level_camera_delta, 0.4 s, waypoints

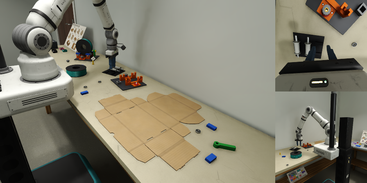R -160 407 1158, 0 100 0, -30 0 -95, 38. Base. Camera 1294, 2 46 89, 100 -5 0

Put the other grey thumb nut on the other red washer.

R400500560500435501500 B500500500
